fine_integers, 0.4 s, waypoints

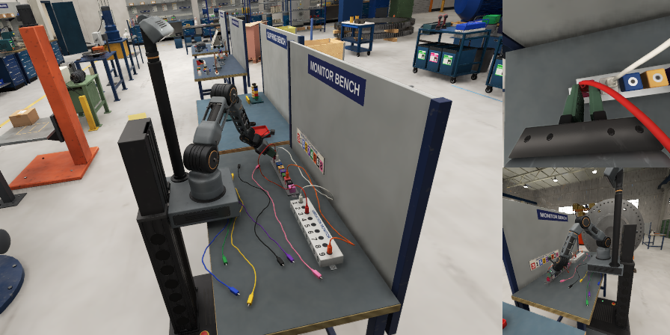R 438 376 65, 70 -1 -71, -1 -100 0, 13. Base. Camera 103 -1137 853, 12 86 -49, 98 -18 -8
43846,37643,6489,29002,-122,11955,1261,0,0,0

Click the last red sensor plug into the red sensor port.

43844,37653,6372,29017,-100,11939,2361,13,0,-3
